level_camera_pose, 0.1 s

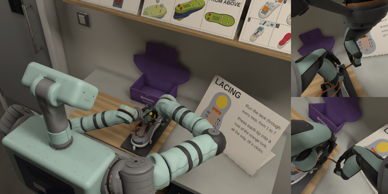R 87 1008 966, -22 97 -10, 51 20 84, 0, tips 14 33 91, 16 44 92, 6 38 55. L 52 997 983, 52 85 2, -38 25 -89, 4, tips 14 -28 91, 15 -51 92, 5 -37 62. Base. Camera 1150, 0 65 76, 100 0 0
R522752491478597490551520584000t500500500i500500500m500500500 L513749496552585502462525411004t500500500i500500500m500500500 B500500500

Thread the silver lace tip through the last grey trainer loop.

Rt500503499i500498499 L514749496554584500462524411004t501500500
